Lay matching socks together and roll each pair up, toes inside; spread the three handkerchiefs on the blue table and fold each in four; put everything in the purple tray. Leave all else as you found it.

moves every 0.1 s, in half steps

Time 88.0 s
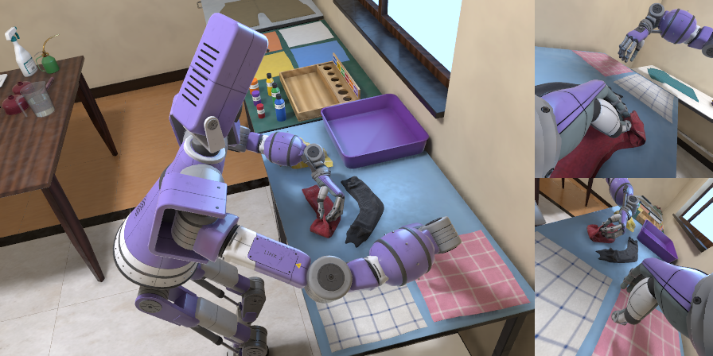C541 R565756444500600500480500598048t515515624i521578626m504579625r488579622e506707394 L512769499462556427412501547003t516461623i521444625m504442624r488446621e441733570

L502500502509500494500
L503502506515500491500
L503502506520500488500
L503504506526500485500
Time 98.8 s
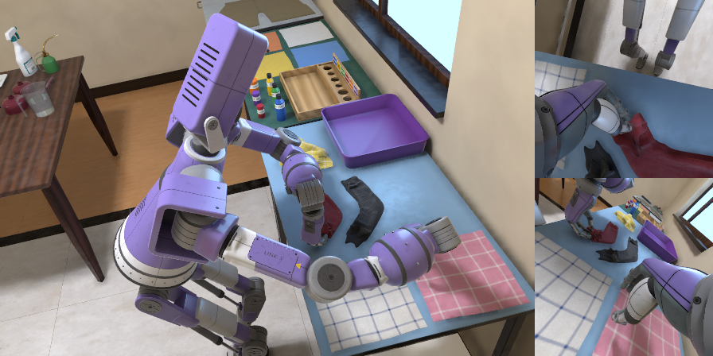C541 R565756444500600500479500598048t515515624i521578626m504579625r488579622e506707394 L505775487533578554537437569001t515465626i522449626m504448626r488451622e484729547

Lt500495499i499503499m500504499
Lt500490497i499505498m500502498
Lt501485496i499508498m500503498
Lt501482494i499509496m500504497
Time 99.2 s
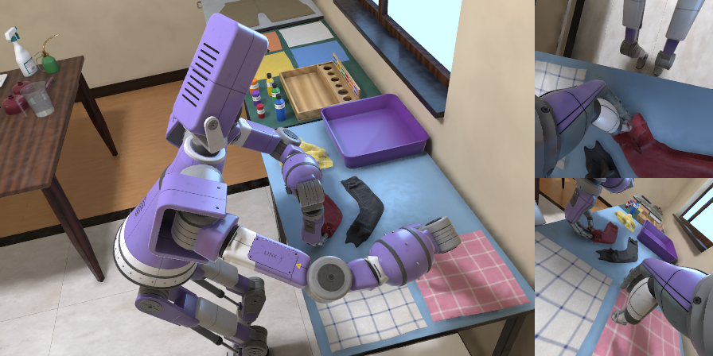C541 R565756444500600500480500598048t515515624i521578626m504579625r488579622e506707394 L505775487533578554537437569000t515463626i522449626m504448626r488453622e484729547

hold
hold
Lm501505498
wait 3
L506492509496500503500t501486495i499509497m500504498r500498500
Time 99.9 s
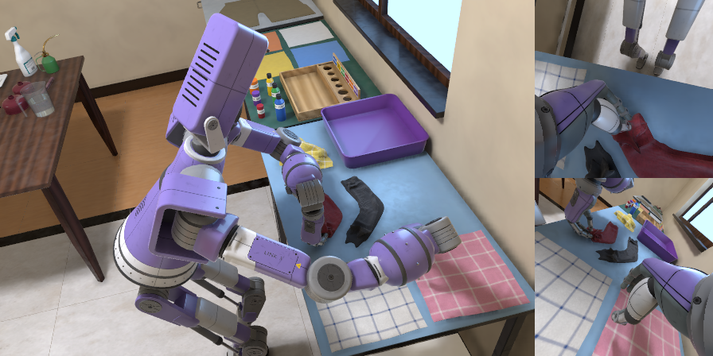C541 R565756444500600500480500598048t515515624i521578626m504579625r488579622e506707394 L505775487533578554536437569000t515463625i522448626m504448626r488453622e484729547

L509484519493500505500t501494497i499501499m500498498r499492501
L509488517489500506500t500505499i499488501m500490500r499485501
L506496511485500509500t500509500i499486501m500487500r500483500
L503502506483500509500t500511500i500484500m500488500
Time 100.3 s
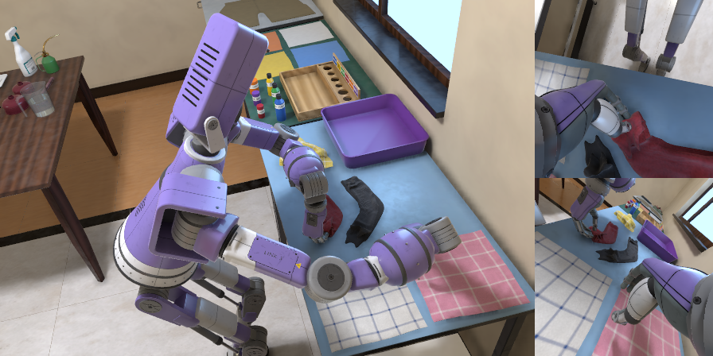C541 R565756444500600500480500598048t515515624i521578626m504579625r488579622e506707394 L507773490530583547539444573011t515465624i521440627m504440626r487440622e482727552

L503502504483500509500t500507500i500494499m500494500
L501502504483500509500i500499499
L501502504483500509500t501500500i500502499m500501500
L501504504483500509500
